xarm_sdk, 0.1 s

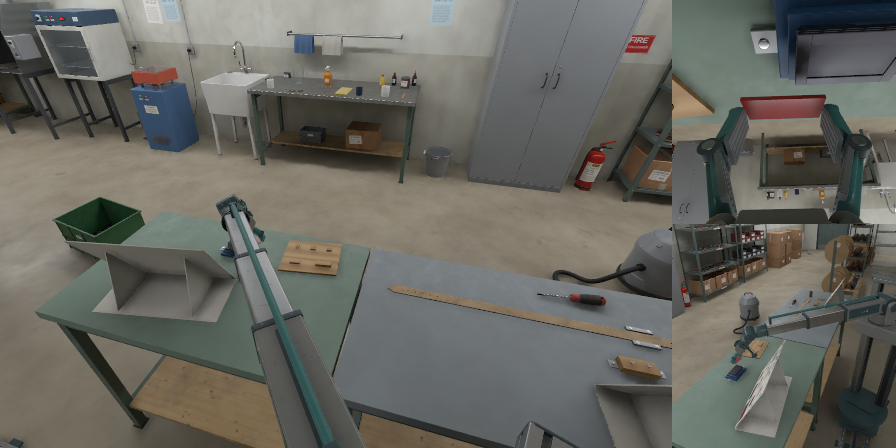R 870 -547 919, 17 -44 -88, 94 34 1, 67. Base. Camera 6 99 1716, 47 -66 -58, -81 -58 0
arm.set_servo_cartesian([869.8, -547.2, 918.9, 179.5, 28.2, 109.9])
arm.set_gripper_position(592)
base.move(0.0, 0.0, 0.0)

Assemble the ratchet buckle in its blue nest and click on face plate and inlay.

arm.set_servo_cartesian([905.6, -507.9, 910.9, 179.6, 28.2, 109.7])
arm.set_gripper_position(524)
base.move(0.1, 0.0, 0.0)
